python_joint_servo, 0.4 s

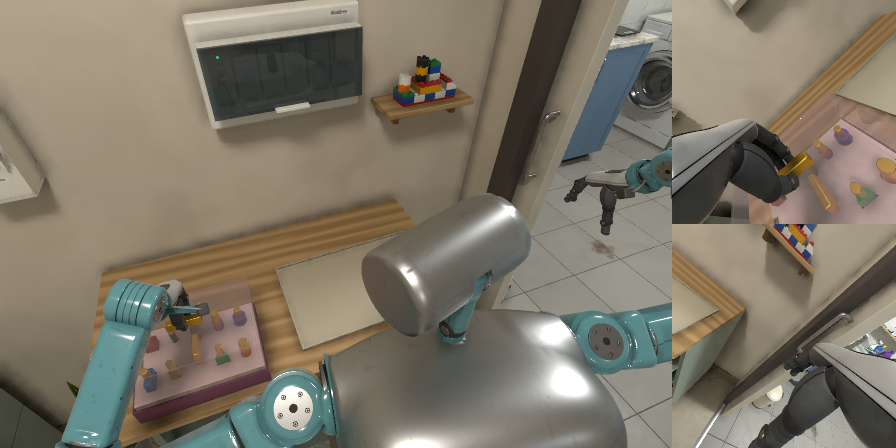R joints 134 96 -74 115 94 -98 20, 398 -463 256, 0 0 -100, 100 0 0, 96, tips 15 -12 123, 21 106 124, 4 106 125. L joints 136 112 -84 134 87 -91 29, 358 452 174, 0 1 -100, -99 -14 0, 11, tips 15 -34 123, 24 -60 125, 6 -60 124. Torso joints 177. Base. Camera -146 208 826, 74 -12 -66, -19 -98 -3
right.servo_j([2.343, 1.681, -1.290, 2.014, 1.649, -1.702, 0.341])
right.gripper.move(0.096)
right.move_thumb(0.015, -0.012, 0.123)
right.move_index(0.021, 0.106, 0.124)
right.move_middle(0.004, 0.106, 0.125)
left.servo_j([2.376, 1.952, -1.469, 2.342, 1.525, -1.592, 0.500])
left.gripper.move(0.011)
left.move_thumb(0.015, -0.034, 0.123)
left.move_index(0.024, -0.060, 0.125)
left.move_middle(0.006, -0.060, 0.124)
torso.move(0.177)
base.move(0.000, 0.000, 0.000)

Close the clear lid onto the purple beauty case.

right.servo_j([2.344, 1.682, -1.290, 2.014, 1.649, -1.701, 0.340])
left.servo_j([2.368, 1.936, -1.473, 2.295, 1.539, -1.589, 0.482])
left.gripper.move(0.000)
left.move_thumb(0.016, -0.052, 0.117)
left.move_index(0.023, -0.052, 0.122)
left.move_middle(0.006, -0.053, 0.121)
